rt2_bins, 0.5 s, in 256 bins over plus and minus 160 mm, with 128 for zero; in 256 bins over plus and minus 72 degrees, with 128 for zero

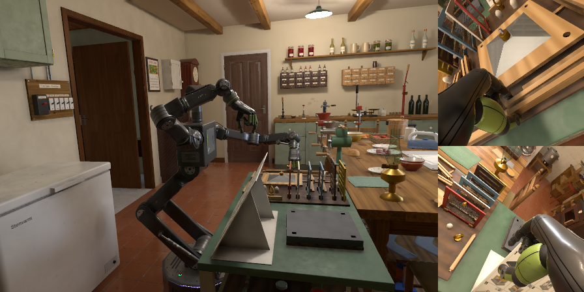R 375 -359 352, 0 0 -100, 100 0 0, 22, tips 15 21 124, 15 72 125, 6 43 74, -10 40 66, -21 39 60. L 569 159 29, 0 0 -100, 1 100 0, 9, tips 15 -31 124, 15 -65 125, 7 -44 72, -10 -40 63, -21 -39 57. Base. Camera 571 -1671 514, -24 96 -17, 97 24 -4

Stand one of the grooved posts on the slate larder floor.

0 128 128 128 128 128 128 198 128 128 128 128 128 128 128 128 128 128 128 128 128 128 128 123 128 152 128 128 128 255 128 128 128 128 128 128 128 128 126 128 127 126 128 127 127 128 128 128
